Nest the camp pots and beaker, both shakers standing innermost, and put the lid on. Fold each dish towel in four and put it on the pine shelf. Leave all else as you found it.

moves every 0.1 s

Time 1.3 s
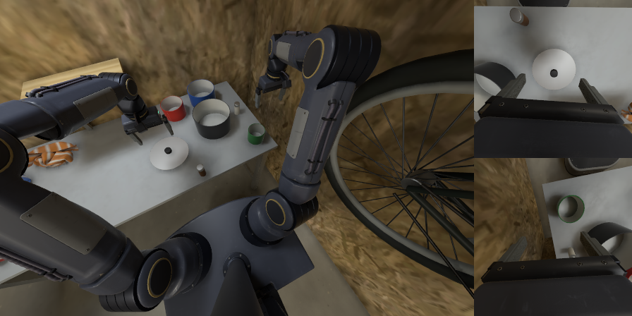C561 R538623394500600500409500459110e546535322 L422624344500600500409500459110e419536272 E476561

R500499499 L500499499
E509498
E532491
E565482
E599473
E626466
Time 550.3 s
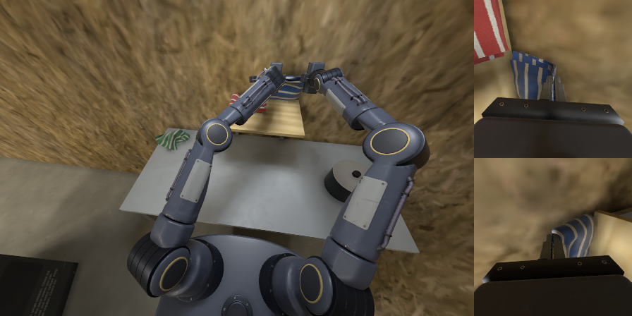C551 R579583441500537593495593463003e587560308 L548585446524537590505407537003e484577333 E508552

R498504491495500501500 L497504490495500501500
R497503488494500501500 L497503488494500501500
R497503487494500500500 L497503487494500501500
R497504487493500501500 L497504486493500501500
R497504487492500501500 L496504486492500501500
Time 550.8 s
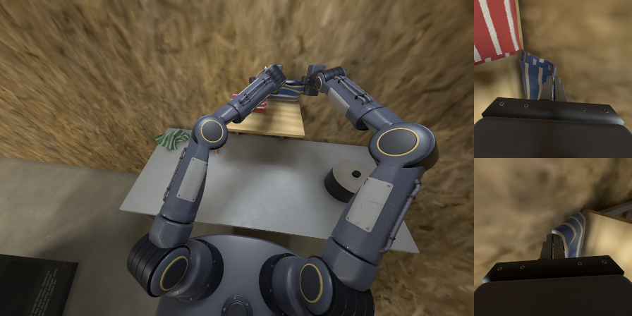C551 R578586436499546589494588454003e589558305 L547588441523546586506411546003e481574333 E508552

R497506486491500501500 L497506485491500501500
R497508484490500501500 L497508485490500501500
R497510483488500502500 L497509483488500501500
R497511484488500502500 L496510483488500502500
R497512485489500501500 L496511484489500502500
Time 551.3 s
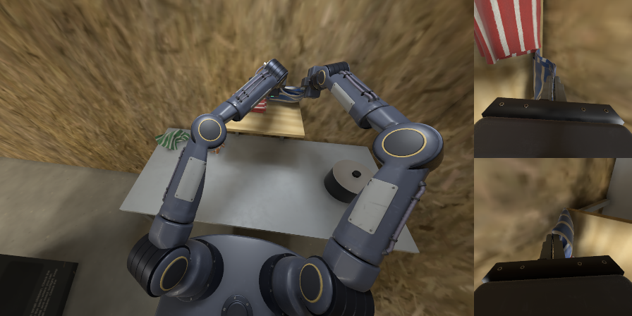C551 R577591429498562578492578438003e589557304 L546593434522562576508422562003e481573332 E508552

R497513485490500501500 L497512485490500501500
R497513485491500501500 L497512485491500501500
R498511488493500501500 L497510487493500501500e499505503
R498507491495500501500 L497507490495500501500
R498503495
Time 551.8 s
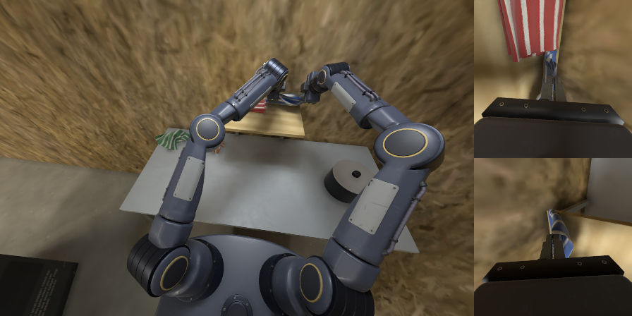C551 R576597423496572569490569428003e589557304 L545598428521572566509431572003e480574333 E508552

R498501497
R499499498
hold
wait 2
R499501498 L498501497499500500500
R498504496499500500500e503504502 L498503495
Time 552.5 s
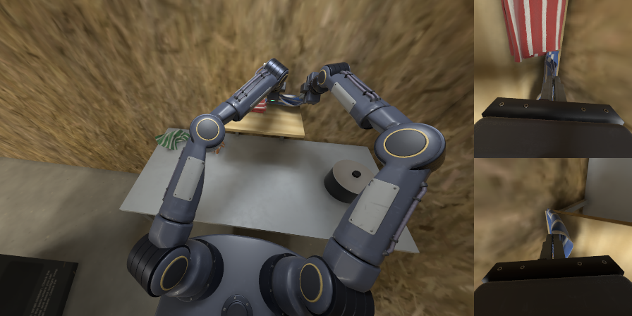C551 R576597422496573569490568427003e589557304 L545599427521572566509432572003e480574333 E508552

R498508493498500500500 L497507492497500500500
R497511491497500500500 L496511490496500500500
R496514490496500500500 L496514489496500501500
R496515490495500500500 L496515488496500501500
R497515490496500500500 L496514488495500501500
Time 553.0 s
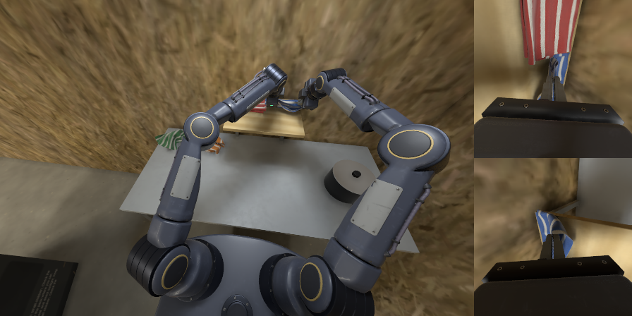C551 R575604419496577564490564424003e591557303 L544605423520576561510436576003e476573334 E508552

R498514490496500500500 L496513489495500500500
R498513491497500500500 L498512490496500500500
R498512492497500500500 L498511492497500500500
R498512492497500500500 L498511493497500501500
R498510493497500501500 L498509493497500501500
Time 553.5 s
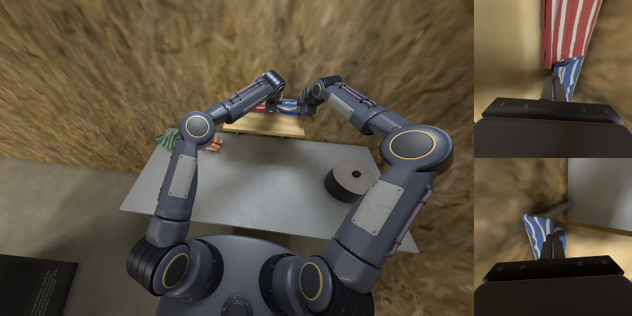C551 R575610415496580560490560420003e592557302 L544611419520580557510441580003e473573335 E508552

R498507494 L498506494
R498505496499499500500 L498504496
L499501497
L499500498
hold
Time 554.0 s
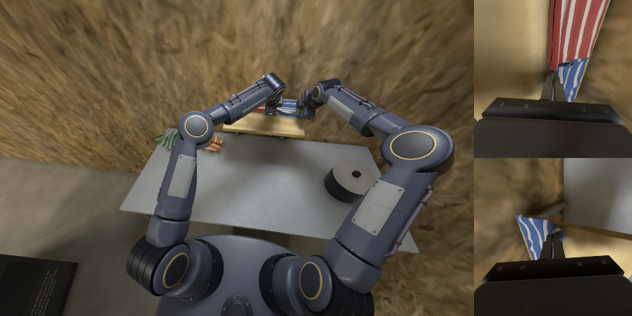C551 R574613413495581558490557419003e592557302 L543613418519581555511443581003e472573335 E508552

hold
R499499498
L499499498
R499499497500501500500 L499499497
R499499495 L499499496
R499498495 L498499495
R499498495500500500506 L498499495500500499510
